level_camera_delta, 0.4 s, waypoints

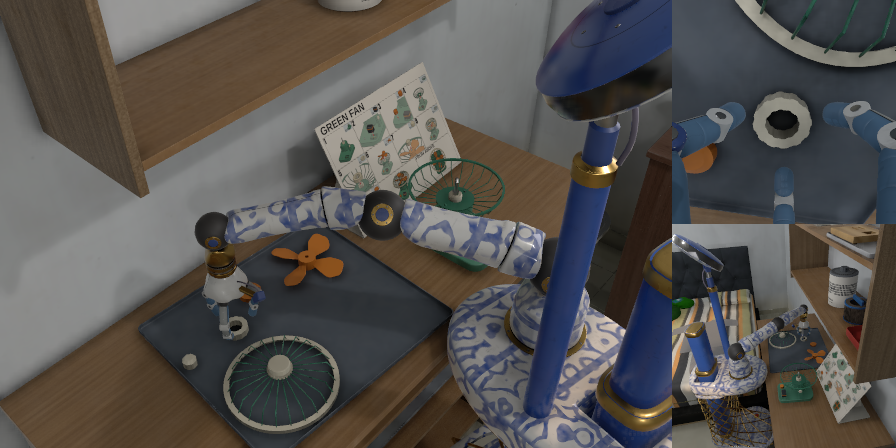R -272 1143 1031, 1 100 0, -89 1 -45, 71, tips 0 -43 146, 38 22 146, -38 22 146. Base. Camera 1190, -3 65 76, 100 4 0

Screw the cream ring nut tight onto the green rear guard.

R501526503500490500501t500500501i500500500m500500500 B500500500
